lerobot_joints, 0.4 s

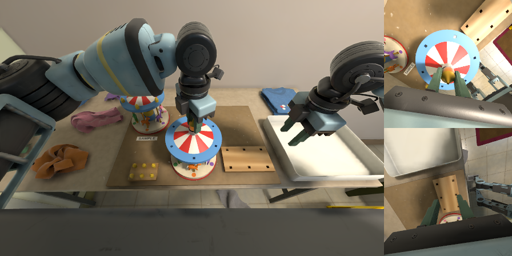R joints 136 65 -105 124 -80 90 -33, 403 -299 213, 0 0 -100, -100 -1 0, 43. L joints 116 12 -79 100 94 -101 -151, 427 -6 234, 0 0 -100, -86 -52 0, 29. Torso joints 431. Base. Head 0 51. Camera 176 0 534, 62 0 -78, 0 -100 0
{"right_j1.pos": 135.8, "right_j2.pos": 65.1, "right_j3.pos": -104.7, "right_j4.pos": 123.8, "right_j5.pos": -79.5, "right_j6.pos": 89.5, "right_j7.pos": -33.2, "right_grip.pos": 39, "left_j1.pos": 116.2, "left_j2.pos": 12.4, "left_j3.pos": -79.2, "left_j4.pos": 99.8, "left_j5.pos": 94.2, "left_j6.pos": -100.5, "left_j7.pos": -150.9, "left_grip.pos": 26, "t1.pos": 430.6, "forward.pos": 0.0, "left.pos": 0.0, "turn_left.pos": 0.0, "pan.pos": 0.0, "tilt.pos": 51.5}

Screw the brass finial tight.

{"right_j1.pos": 135.8, "right_j2.pos": 65.1, "right_j3.pos": -104.7, "right_j4.pos": 123.8, "right_j5.pos": -79.5, "right_j6.pos": 89.5, "right_j7.pos": -33.2, "right_grip.pos": 39, "left_j1.pos": 115.9, "left_j2.pos": 12.6, "left_j3.pos": -79.0, "left_j4.pos": 99.7, "left_j5.pos": 94.5, "left_j6.pos": -100.3, "left_j7.pos": -151.2, "left_grip.pos": 36, "t1.pos": 430.6, "forward.pos": 0.1, "left.pos": 0.0, "turn_left.pos": 0.0, "pan.pos": 0.0, "tilt.pos": 51.4}
